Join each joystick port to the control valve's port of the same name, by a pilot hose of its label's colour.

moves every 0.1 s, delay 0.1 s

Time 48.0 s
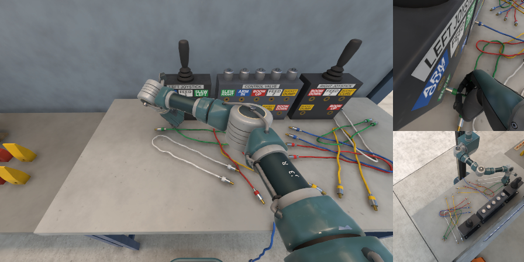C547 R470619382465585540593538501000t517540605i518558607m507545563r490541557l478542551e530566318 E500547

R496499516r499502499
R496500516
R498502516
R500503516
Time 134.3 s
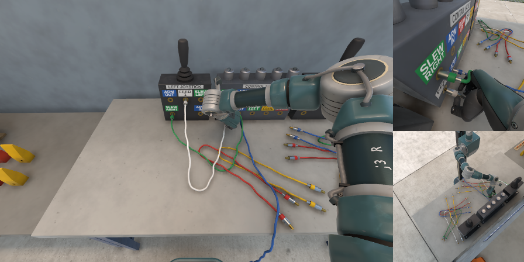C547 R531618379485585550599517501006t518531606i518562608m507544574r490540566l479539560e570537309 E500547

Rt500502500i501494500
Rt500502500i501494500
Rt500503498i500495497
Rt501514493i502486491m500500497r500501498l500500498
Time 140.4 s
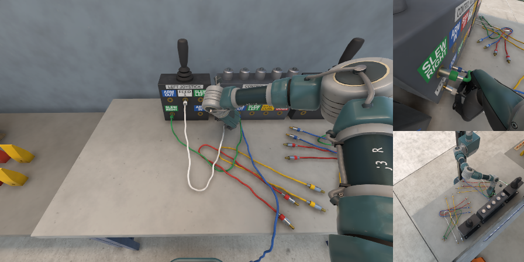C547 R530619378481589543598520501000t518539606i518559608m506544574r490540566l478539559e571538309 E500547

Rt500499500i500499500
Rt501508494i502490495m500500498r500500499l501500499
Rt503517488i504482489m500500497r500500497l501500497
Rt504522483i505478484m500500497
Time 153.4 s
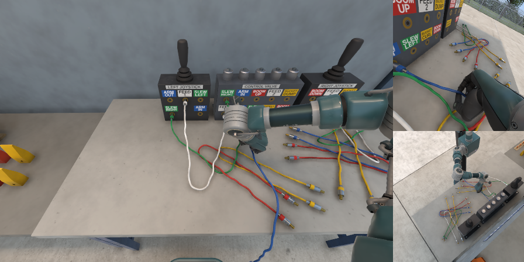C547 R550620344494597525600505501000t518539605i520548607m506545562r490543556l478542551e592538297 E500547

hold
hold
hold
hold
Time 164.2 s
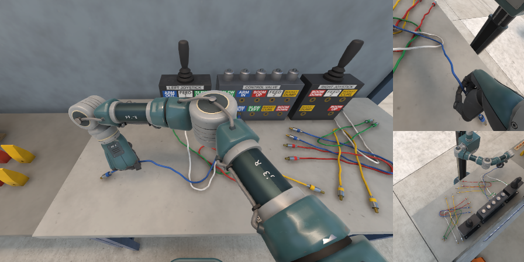C547 R448618324503595531546527415000t517540606i520548607m506545562r490543556l478542551e508554310 E500547

R517521508494505497500
R513515505496503498500
R508509503498502499500
R504504501499501499500
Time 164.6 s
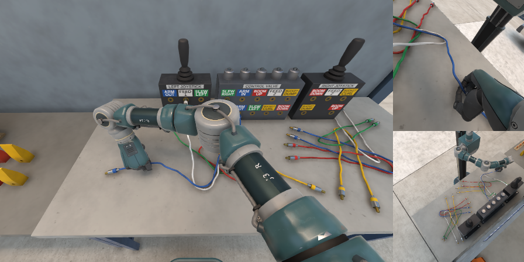C547 R455626327508597524542518411000t517540606i520548607m506545562r490543556l478542551e511561311 E500547

hold
R500500498
hold
hold
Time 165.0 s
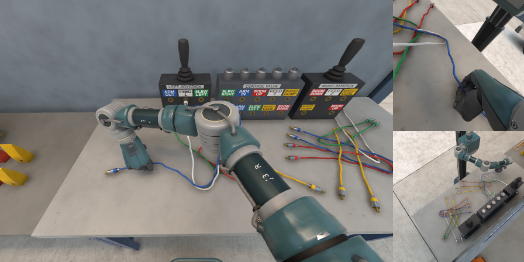C547 R455627327509597523541517411000t517540606i520548607m506545562r490543556l478542551e511562311 E500547

hold
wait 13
R501501498497500499500t503514491i503488490m500500501l500500501
R501502497494500498500t502505497i501498496m500499504r500499502l501499503
R501502496493500497500t500492500i498514500m500497506r500498507l501498507
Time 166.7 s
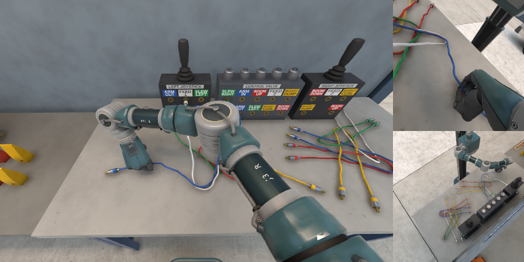C547 R455627327509597522541516410000t517540606i520548607m506545562r490543556l478542551e511562311 E500547

R501501495492500496500t500484502i497521501m500499510r500498506l501498504
R502501494492500496500t500486502i497519502m500499508
R502500494494500497500t500489502i498514501m500501507r500500502l500500502
R502498494497500498500t500496499i499508499m500501504r500500502l500500503
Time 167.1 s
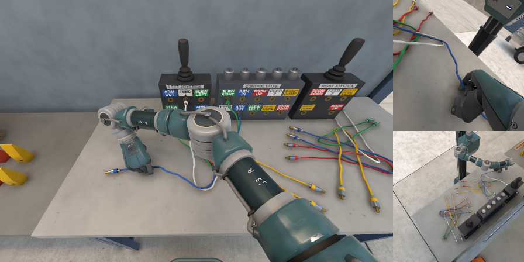C547 R456628325514598510542503409012t517528607i517567608m506543572r490541562l479540556e507565309 E500547

R502497495i499505499r500500502
R502493496501498501500r500500502
R501488497504496502500i499500500
R499481498506492501500i500499500l500499501
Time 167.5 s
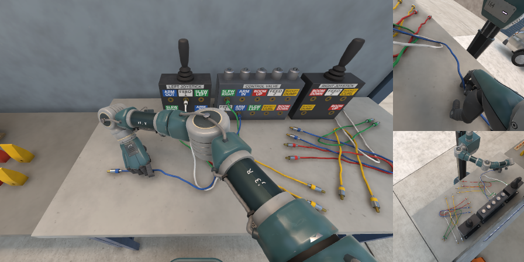C547 R457626323515598508543501410020t517524606i516574607m506544576r490541564l478540559e507565309 E500547

R497476498508488500500i500498500r500499501
R495473498509484500500i500497500m500500499
R495475498508483500500i500497500
R497484499505489500500i500497500l501500500
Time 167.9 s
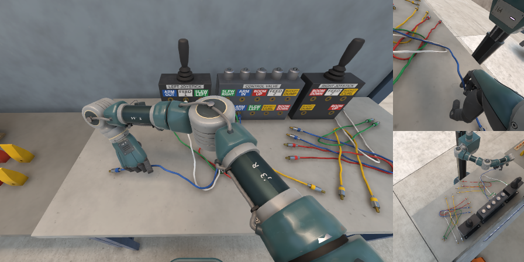C547 R455617323512597521557511418020t517524606i516573608m506544576r490540566l478539560e508557310 E500547

hold
R500499500i500498500
Rm500500499
hold
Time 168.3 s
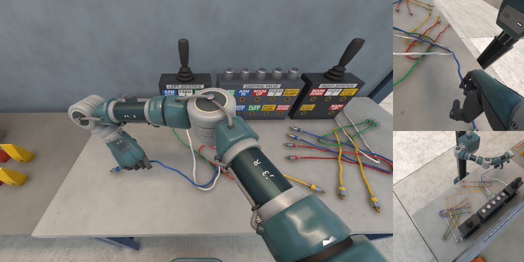C547 R454613323509596526565514425018t517524606i517570608m506544575r490540566l479539560e508553310 E500547

hold
hold
R501504499497501500500t499497500i499502499
R502508500494502501500t499492501i499509499
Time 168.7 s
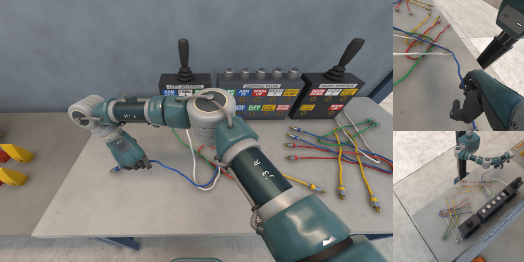C547 R454613323509596526564514425018t517524606i517570608m506544574r490540566l479539560e507553310 E500547

R503512502493502501500t498487508i498515508
R504514503494502500500t498487512i498516513
R504515502494501500500t499491510i499508511
R504514500495500499500t499496505i500503505
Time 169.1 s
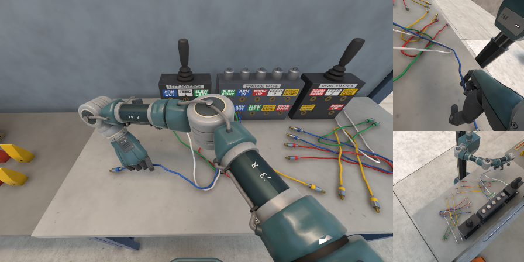C547 R455618324509598517562508422037t515512613i515584615m506544574r490540566l479539560e507557310 E500547

R504512499t500498502
R503510497499499500500
R503506493500498500500
R503502489500496500500i500499500
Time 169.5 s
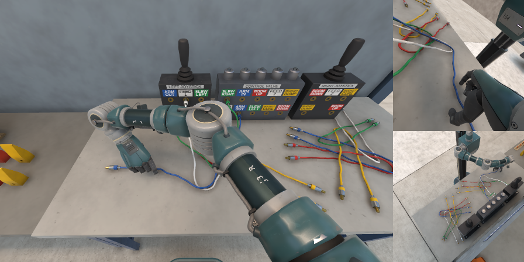C547 R456623324510599512563503422043t515507619i515587620m506544574r490540566l479539560e507561309 E500547

R502498485502494500500
R501493483503491500500
R498485483504489500500
R494477485505487499500
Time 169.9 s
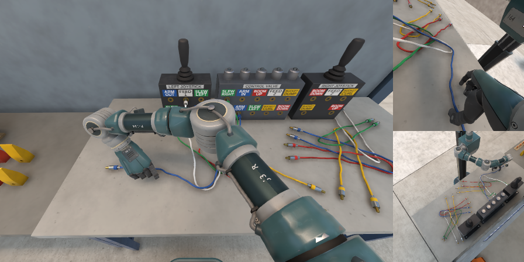C547 R457623319509598515569505428043t515507619i515586620m506544574r490540566l479539560e509560310 E500547

R490472489506484499500
R489472493506483500500
R493482497503489501500
hold
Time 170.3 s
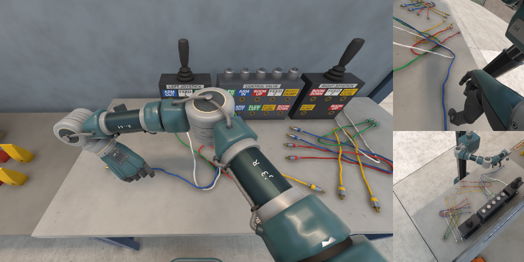C547 R453612315505597525583510445043t515507619i515586620m506544574r490540566l479539560e507552310 E500547

R501499500500500500500
R501500499
hold
hold
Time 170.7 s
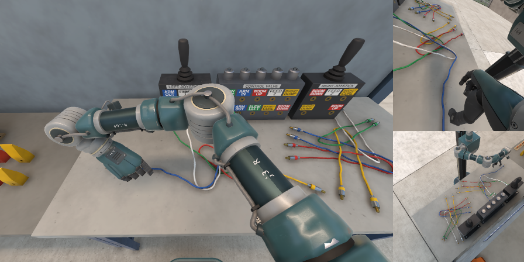C547 R453611315504597526585510448043t515507619i515586620m506544574r490540566l479539560e506551309 E500547

hold
R501500499
hold
hold
R501499499
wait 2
R498499500500497500500t500505493i500495491
R496499502501494499500t501511487i501489487
R495499502502487499500t502511489i502489489
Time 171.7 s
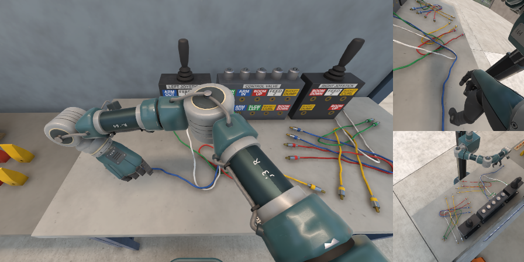C547 R452610315503597526586510450038t515510616i515582616m506544574r490540566l479539560e506551309 E500547

R495499502502481498500t502510493i502490495
R495499502503473498500t501509498
R494499503503467498500t501509499i501495500e501497500
R494499503504463498500t500502500i500495500e505498502
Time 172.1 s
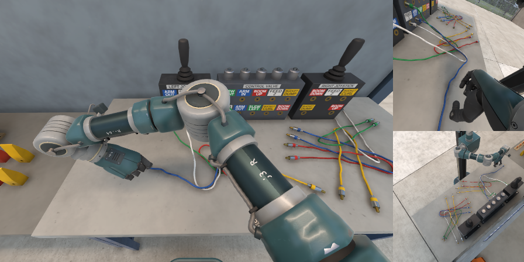C547 R450610316497596529598509480019t517523606i517571608m506544574r490540566l479539560e504548308 E500547

R494500504504462499500i500496500e511502505
R494500504505461500500t500499500e516501507
R494500504505461500500t500502500e521507509
R494501504505460501500t500501499i500498499e525513510
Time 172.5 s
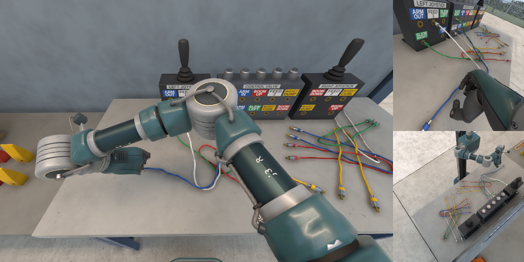C547 R446610319482594529593507536015t517525606i517567608m506544574r490540566l479539560e507548310 E500547

R493501504505460502500t500506498i501493497m500500498r500500498l500501498e531520512
R493501504505461502500t500501500i500499500m500499500r500500501l500501500
R492502505504461503500t501505499i501496499m500500499r500500499l500500499
R491502506504460504500t500499501i499504502m500500502r500500501l500499501
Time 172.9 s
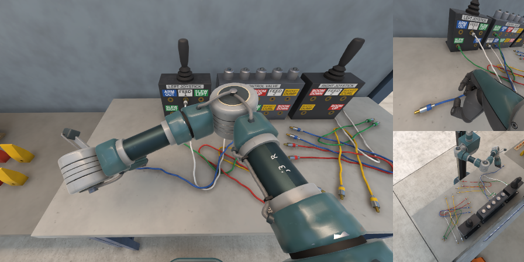C547 R442611320465592520558504581010t517528606i518563607m506543573r490540565l479540559e519553314 E500547

R490503506503461504500m500500501
R488506506502464504500l500500501
R485508506502469504500
R485511504501481503500
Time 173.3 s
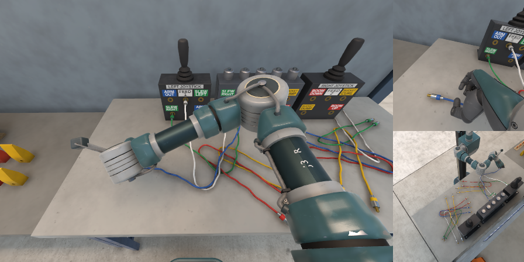C547 R437612322454589501508502600012t517528606i517566608m506543574r490540566l478539560e533549316 E500547

R487512502500493501500
R491508500e504551498
Re506546498
hold
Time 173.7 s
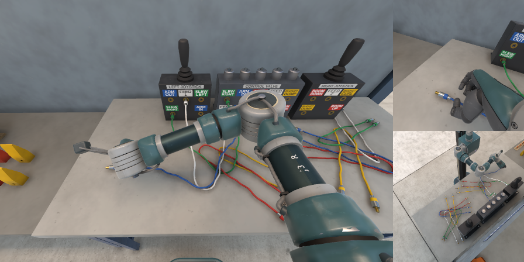C547 R433616323453588496496502600012t517528606i517566608m506543574r490540566l478539560e536558317 E500547

R500499500
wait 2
R499500499
hold
R499500499
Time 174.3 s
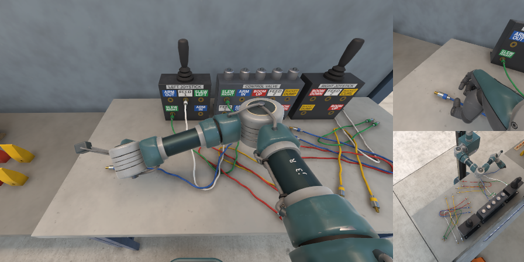C547 R433616323453588497496502600012t517528606i517566608m506543574r490540566l478539560e537563316 E500547

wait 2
R492504500
R484509500
R478516498e482524495
R478521496e483539491
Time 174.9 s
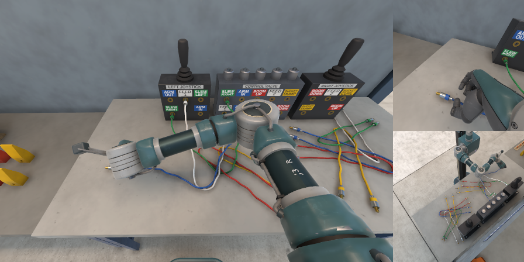C547 R429618323453588497496502600012t517528606i517566608m506543574r490540566l478539560e534565316 E500547

R484523496e488541489
R490520497e493534489
R496515498e497526491
R498510498e500517494
